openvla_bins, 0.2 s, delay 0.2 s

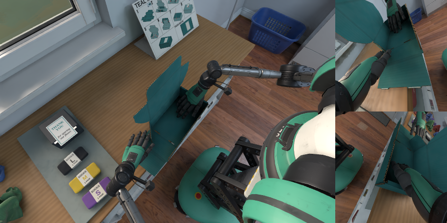R 143 -33 875, 11 32 94, -75 64 -13, 31, tips 55 104 74, 27 143 98, 5 157 97, -17 143 99, -40 123 85. L -116 199 767, 1 30 95, -26 92 -29, 30, tips 55 -104 74, 25 -144 96, 4 -153 102, -18 -143 100, -40 -123 85. Base. Camera 1545, 3 -46 -89

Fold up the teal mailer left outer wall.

128 128 128 128 128 128 42 128 128 128 128 128 127 128 128 128 127 129 128 128 128 128 150 120 132 128 123 122 78 128 128 128 129 128 128 128 128 128 128 128 128 128 128 128 128 128 128
